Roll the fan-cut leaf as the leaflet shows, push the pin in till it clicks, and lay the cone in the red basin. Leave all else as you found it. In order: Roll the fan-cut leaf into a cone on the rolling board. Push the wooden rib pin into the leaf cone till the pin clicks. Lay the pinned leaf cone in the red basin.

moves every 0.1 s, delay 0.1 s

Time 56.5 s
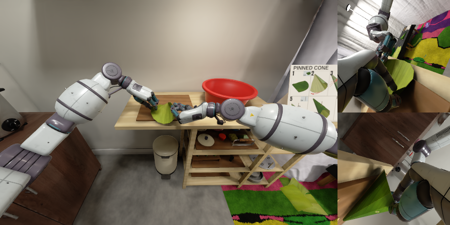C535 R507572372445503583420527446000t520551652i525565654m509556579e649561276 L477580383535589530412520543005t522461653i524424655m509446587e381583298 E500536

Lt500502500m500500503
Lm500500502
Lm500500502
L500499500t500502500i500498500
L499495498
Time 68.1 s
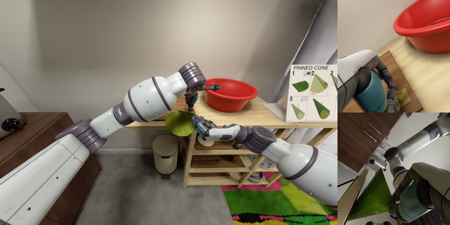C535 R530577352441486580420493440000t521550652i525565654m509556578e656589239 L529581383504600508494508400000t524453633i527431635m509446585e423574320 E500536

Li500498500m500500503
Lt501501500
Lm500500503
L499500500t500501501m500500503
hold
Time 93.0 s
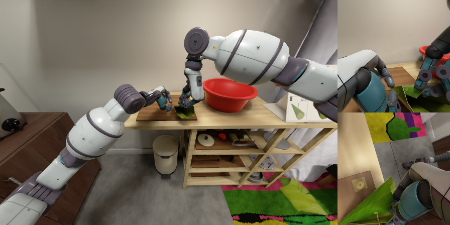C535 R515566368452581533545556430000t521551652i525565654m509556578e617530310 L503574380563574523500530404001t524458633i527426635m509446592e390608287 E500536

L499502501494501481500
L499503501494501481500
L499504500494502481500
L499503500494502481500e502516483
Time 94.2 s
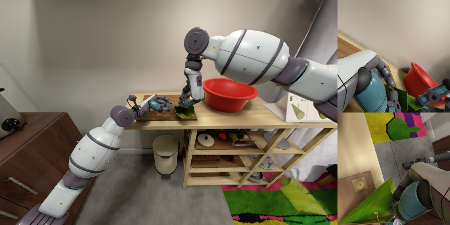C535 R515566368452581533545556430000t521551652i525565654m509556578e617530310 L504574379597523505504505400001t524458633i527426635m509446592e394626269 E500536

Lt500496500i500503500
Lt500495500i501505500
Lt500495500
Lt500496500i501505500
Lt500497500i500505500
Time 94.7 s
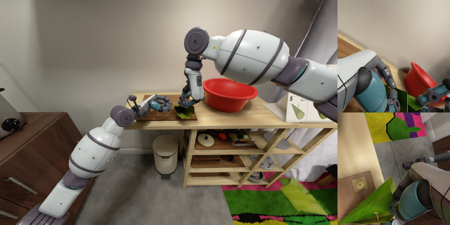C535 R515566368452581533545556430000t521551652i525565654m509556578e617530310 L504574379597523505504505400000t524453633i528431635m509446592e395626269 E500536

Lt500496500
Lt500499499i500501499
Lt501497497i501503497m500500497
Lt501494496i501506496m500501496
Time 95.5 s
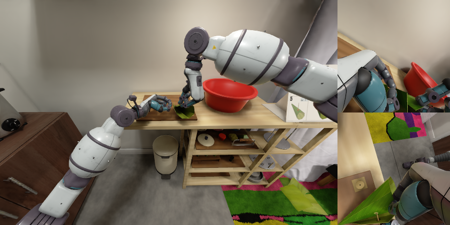C535 R515566368452581533545556430000t521551652i525565654m509556578e617530310 L504574379597523505504505400000t524451632i528434635m509446587e395626269 E500536

Lm500500496
Lm500500496
Rt509523490
L500498501500502503500m500499497
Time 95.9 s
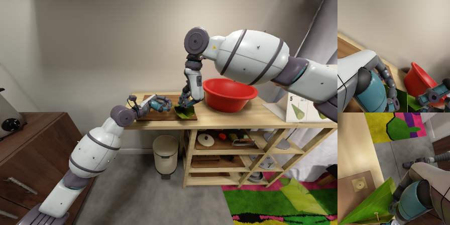C535 R515566368452581533545556430000t521551652i525565654m509556578e617530310 L504574379597523505504505400000t524451632i528434635m509446582e395626269 E500536

L500496502500505507500
L500495503500506510500
L501496503500507511500m500498498
L501495504500508513500
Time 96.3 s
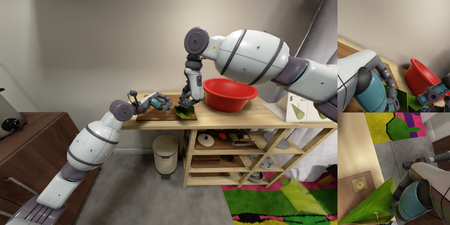C535 R515566368452581533545556430000t522551652i525565654m509556578e617530310 L504573380595532499498505400000t524451632i528434635m509445580e392621274 E500536

L502494504500510516500
L502493504500510517500
L504493504499511518500
L504494504499511518500
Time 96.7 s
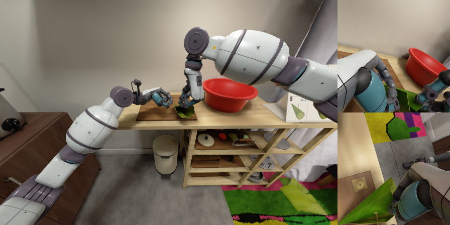C535 R515566368452581533545556430000t522551652i525565654m509556578e617530310 L504572381585552488484503401000t524451632i528434635m509444578e389609285 E500536

L505493504500511518500
L505495503500511517500
L506495502500511517500
L507497502500510517500
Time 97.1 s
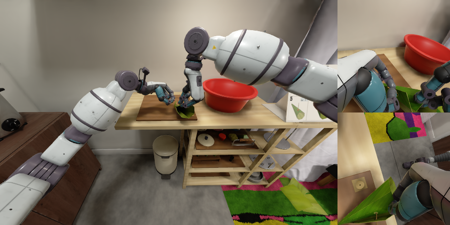C535 R515566368452581533545556430000t522551652i525565654m509556578e617530310 L506571382567570475469497405000t524451632i528434635m509444578e391595298 E500536

L507498501500509516500
L506500500500506511500
L503501499
L501502499
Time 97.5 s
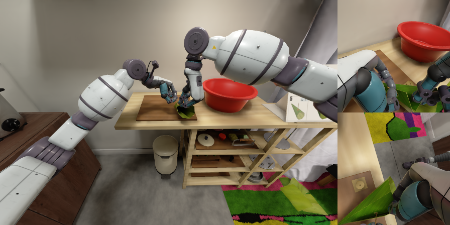C535 R515566368452581533545556430000t522551652i525565654m509556578e616530310 L507571381550581469460490409000t524451632i528434635m509444578e395584306 E500536

L501501499
L501502499
L502502499
L501502499
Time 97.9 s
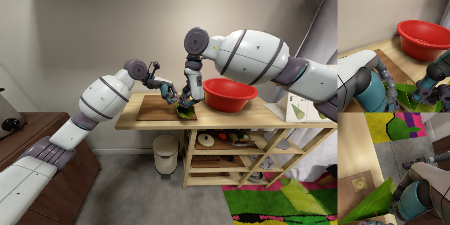C535 R515566368452581533545556430000t522551652i525565654m509556578e617530310 L508572381550581469460490409000t524451632i528434635m509444578e396585307 E500536

L501502499
L501502499
hold
hold
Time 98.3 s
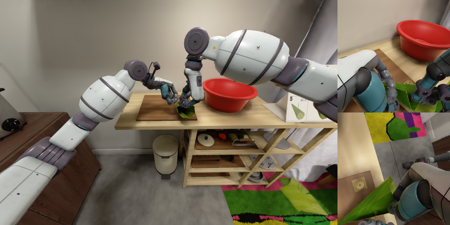C535 R515566368452581533545556430000t522551652i525565654m509556578e617530310 L508572381550581470460490409000t524451632i528434635m509444578e396585306 E500536

hold
Rt504512496i502487495
Rt500499500i500499500
Ri500501500
hold
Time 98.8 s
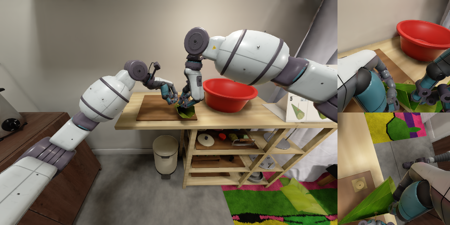C535 R515566368452581533545556430000t521550652i525567655m509556578e617530310 L508572381550581469460490409000t524451632i528434635m509444578e396585306 E500536

Rt501499500i500500499
Ri500500499
Rt501495500i500504499m500500501
Rt500490500i499509499m500500502
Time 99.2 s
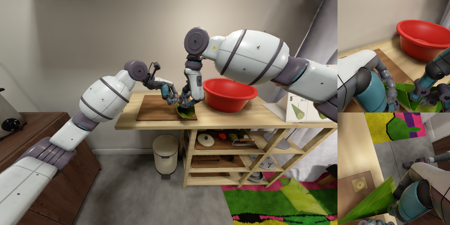C535 R515566368452581533545556430000t522549652i525569655m509556578e617530310 L508572381550581469460490409000t524451632i528434635m509444578e396585306 E500536

Rt500488501i498514500m500499509
Ri498510501m500499506
Rt500495501i499505501m500499509
Rm500500506
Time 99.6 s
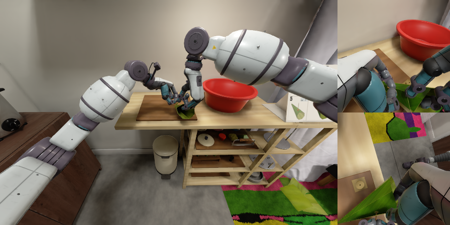C535 R515566368452581533545556430010t522537653i523582655m509555585e617530310 L508572381550581469460490409000t524451632i528434635m509444578e396585306 E500536

R502498499t500496500i500501500m500500506
R505494497
R508488494m500500502
R512482491
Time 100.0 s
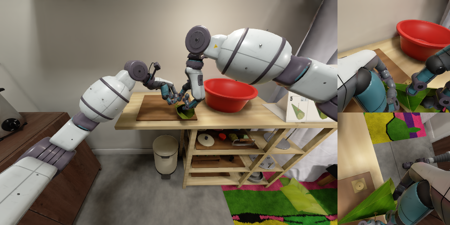C535 R516564367452581533545556430014t521533653i523583655m509554592e617530310 L508572381550581469460490409000t524451632i528434635m509444578e396585306 E500536

R518478485m500500501 L500494500500500501500
R527476477 L500483500500501503500
R534477471e532481473 L500471500501501505500
R538479467e537475466 L500462501502501507500
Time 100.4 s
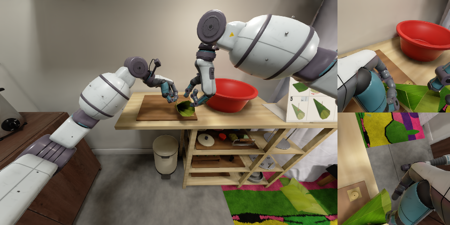C535 R525556360452581534545556431015t521533653i523583655m509554593e624527305 L508568381548582469460489409000t524451632i528434635m509444578e397583307 E500536

R539480466e536482465 L497456503502502509500
R538483466e534493466 L494453504502502511500
R538484467 L490451507502502512500
R538485466 L486454509502502514500
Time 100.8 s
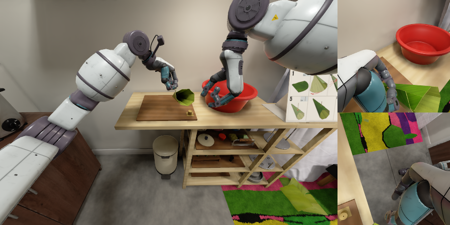C535 R540548347452581534545556431015t522533653i523583655m509554593e638520291 L506551382536588471460487409000t524451632i528434635m509444578e400568315 E500536

R538484465 L482459511503503516500
R538484466499500500500 L480469511504504517500
R530488473 L478484512504504517500e502462505
R515494486 L479499512503503517500
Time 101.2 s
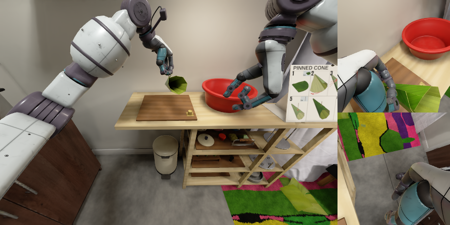C535 R556541333451580534545557431015t522533653i523583655m509554593e650520276 L497536386515595474459482411000t524451632i528434635m509444578e403549321 E500536

L483506510502502514500
R499501502 L491506506
L497502502
hold
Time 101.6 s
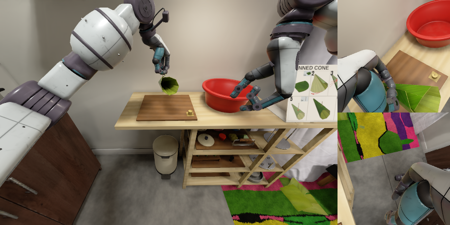C535 R558541331452581534545556430015t522533653i523583655m509554593e653521272 L491538389500597475460477411000t524451632i528434635m509444578e404541321 E500536

hold
L500500500501500500500
hold
hold
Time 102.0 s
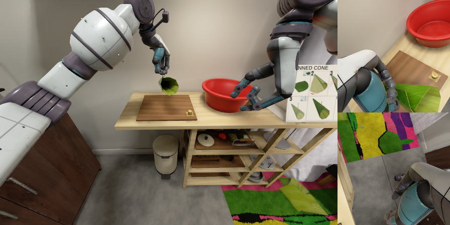C535 R558541331452581534545556430015t522533653i523583655m509554593e653521272 L491538389500597476460478411000t524451632i528434635m509444578e404541321 E500535

R500500501
R500500501
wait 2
B504498496
B513492485
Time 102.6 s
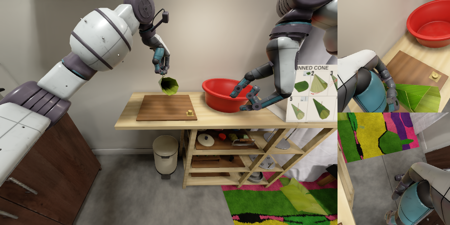C535 R558541331452581533545556430015t522533653i523583655m509554593e653521272 L491538389500597476460478411000t524451632i528434635m509444578e403541321 E500536

B523486473
L505503503 B527484469
B519489478
hold
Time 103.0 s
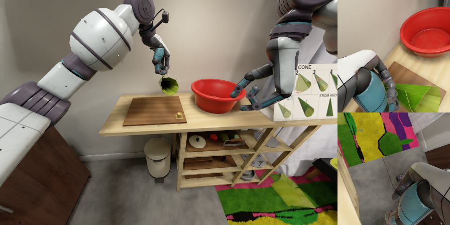C535 R558541331452581533545556430015t522533653i523583655m509554593e651520272 L491538389500597476460478411000t524451632i528434635m509444578e401541318 E500535

B500499500
L492493493501500499500 B500500500
B502499498
B504498495
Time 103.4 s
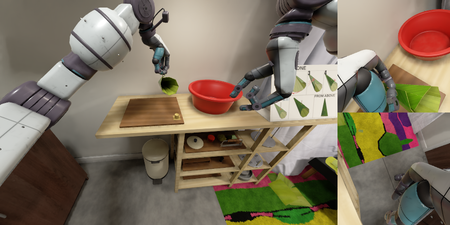C535 R558540331452581534545556431015t522533653i523583655m509554593e654521274 L491537390500597477460479411000t524451632i528434635m509444578e404542322 E500535

B505497494
B506497493
B507496493
B507496492
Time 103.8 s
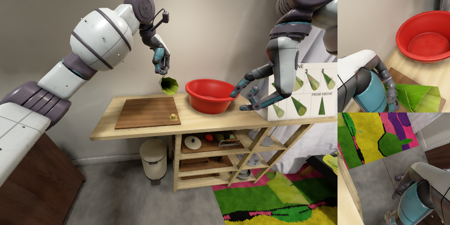C535 R558541331452581533545556430015t522533653i523583655m509554593e653521272 L491538389500597476460478411000t524451632i528434635m509444578e403541321 E500536

B508495491
B508495490
B509495490
B509495490
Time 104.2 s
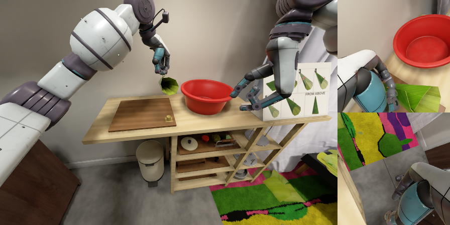C535 R558541331452581533545556430015t522533653i523583655m509554593e652521272 L491538389500597476460478411000t524451632i528434635m509444578e403541320 E500536

B510495489
B510494489
B510494489
Lt502495498i502507496 B510494489
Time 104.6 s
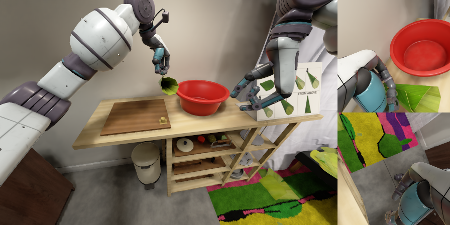C535 R558541331452581534545556430015t522533653i523583655m509554593e652521272 L491538389500597476460478411000t524451632i528434635m509444578e403541320 E500536

B510494488
B509494488
B509495489
B509495490
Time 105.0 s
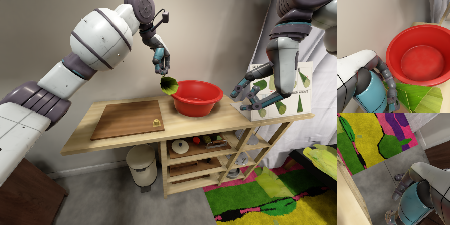C535 R558541331452581533545556430015t522533653i523583655m509554593e652521272 L491538389500597476460478411000t525451632i529434635m509444578e403541320 E500536

B509495490
B508495491
B508496491
B507496492
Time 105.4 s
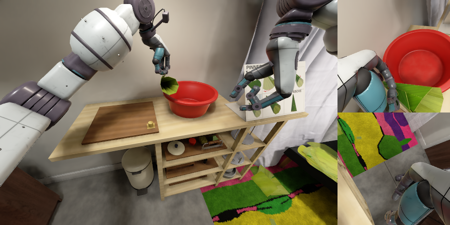C535 R558541331452581533545556430015t522533653i523583655m509554593e652521272 L491538389500597476460478411000t525451632i529434635m509444578e403541320 E500536

B506496493
B505496494
B505497495
B504498495
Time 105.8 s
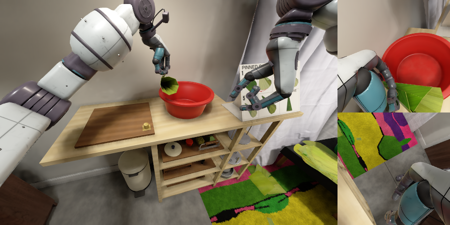C535 R558541331452581533545556430015t522533653i523583655m509554593e653521272 L491538389500597476460478411000t525451632i529434635m509444578e403541321 E500536

B503499497
B502499498
hold
hold
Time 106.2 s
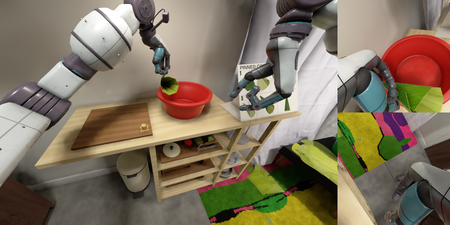C535 R558541331452581533545556430015t522533653i523583655m509554593e653521272 L491538389500597476460478411000t525451632i529434635m509444578e403541321 E500536

B500500499
hold
B501499498
B502499498
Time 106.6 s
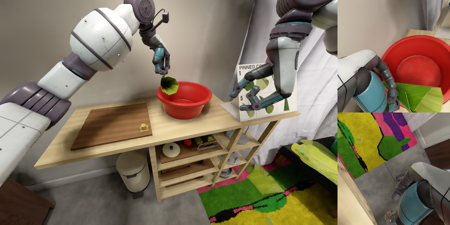C535 R558541331452581533545556430015t522533653i523583655m509554593e653521272 L491538389500597476460478411000t525451632i529434635m509444578e403541321 E500536

B503499498
B503499497
B503498497
B503498496
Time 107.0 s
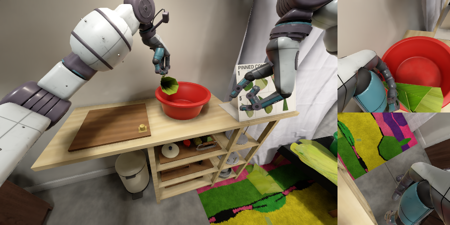C535 R558541331452581533545556430015t522533653i523583655m509554593e653521272 L491538389500597476460478411000t525451632i529434635m509444578e403541321 E500536

B503498496
B503498496
B504498496
B505497495
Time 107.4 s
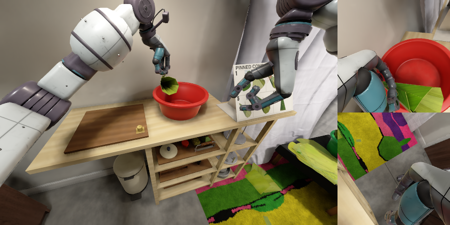C535 R558541331452581534545556430015t522533653i523583655m509554593e653521272 L491538389500597476460478411000t525451632i529434635m509444578e403541321 E500536

B505497495
B504497495
B504498495
B505498494
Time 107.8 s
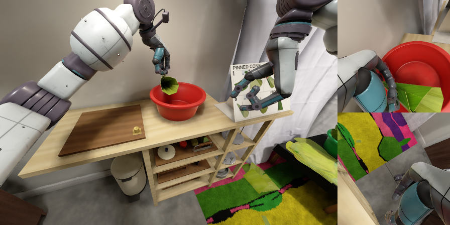C535 R558541331452581533545556430015t522533653i523583655m509554593e653521272 L491538389500597476460478411000t525451632i529434635m509444578e403541320 E500536

B505497494
B505497494
B505497494
B505497494
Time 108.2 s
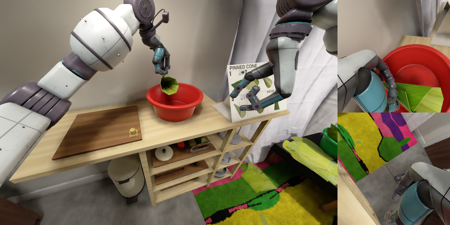C535 R558541331452581533545556430015t522533653i523583655m509554593e653521272 L491538389500597476460478411000t525451632i529434635m509444578e403541320 E500536

B505497494
B505497495
B505497495
B505497495
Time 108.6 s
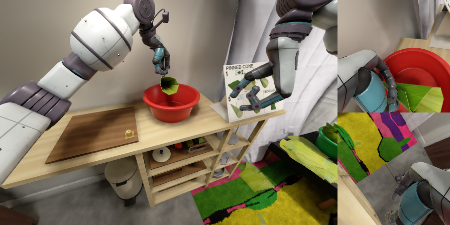C535 R558541331452581534545556430015t522533653i523583655m509554593e653521272 L491538389500597476460478411000t525451632i529434635m509444578e403541321 E500536

B505498495
B504498495
B504498495
B503498495
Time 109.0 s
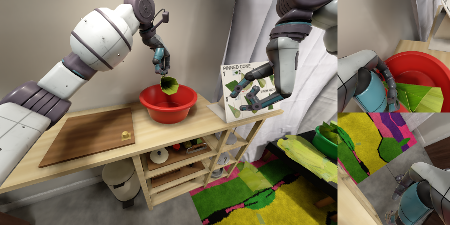C535 R558541331452581533545556430015t522533653i523583655m509554593e653521272 L491538389500597476460478411000t525451632i529434635m509444578e403541321 E500536

B503498496
B503498497
B503498497
B503498497
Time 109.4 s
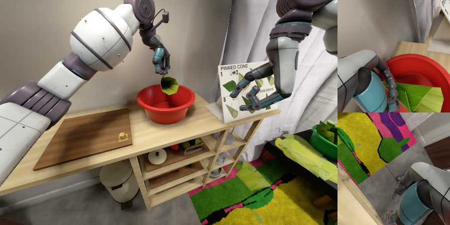C535 R558541331452581534545556430015t522533653i523583655m509554593e653521272 L491538389500597476460478411000t525451632i529434635m509444578e403541321 E500536

B502499497
B502499498
hold
hold
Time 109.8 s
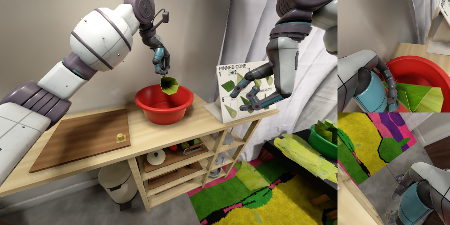C535 R558541331452581533545556430015t522533653i523583655m509554593e653521272 L491538389500597476460478411000t525451632i529434635m509444578e403541321 E500536

Lt502494498 B501500499
hold
hold
hold
hold
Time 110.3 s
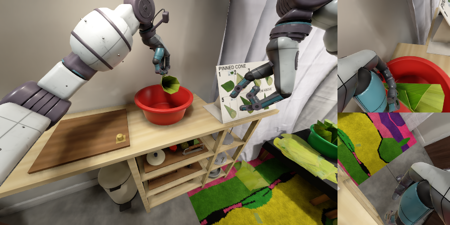C535 R558541331452581533545556430015t522533653i523583655m509554593e653521272 L491538389500597476460478411000t525451633i529434635m509444578e403541321 E500536

hold
hold
L502512500502502505500
L505525500503504511500
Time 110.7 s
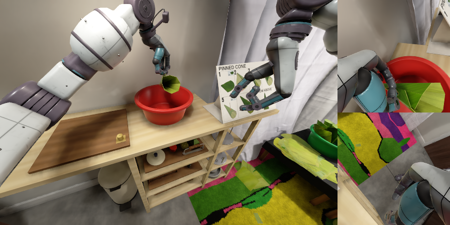C535 R558541331452581533545556430015t522533653i523583655m509554593e653521272 L491538389500597476460478411000t525451633i529434635m509444578e404541321 E500536

L506535500504506513500
L505536500504505512500
L503537499504505510500
L503536499503504509500
